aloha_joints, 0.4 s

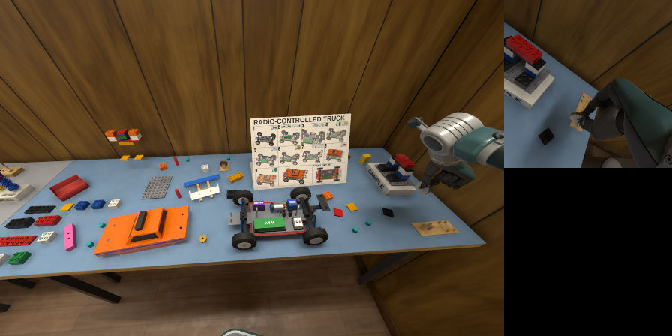R joints 110 59 -115 83 64 -89 98, 595 -452 995, 0 0 -100, 27 -96 0, 0, tips 15 40 124, 16 57 125, 6 45 63, -10 42 56, -22 42 51. Torso joints 663. Base. Camera 136 9 1391, 72 16 -67, 21 -98 -1
[1.924, 1.022, -2.004, 1.443, 1.118, -1.547, 1.717, 0.00, 0.015, 0.040, 0.124, 0.016, 0.057, 0.125, 0.006, 0.045, 0.063, -0.010, 0.042, 0.056, -0.022, 0.042, 0.051, 0.663, 0.000, 0.000, 0.000]

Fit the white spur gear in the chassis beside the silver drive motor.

[1.923, 1.023, -2.004, 1.440, 1.118, -1.544, 1.715, 0.00, 0.016, 0.048, 0.122, 0.017, 0.050, 0.123, 0.006, 0.045, 0.062, -0.011, 0.042, 0.057, -0.022, 0.042, 0.051, 0.663, -0.001, 0.103, 0.005]
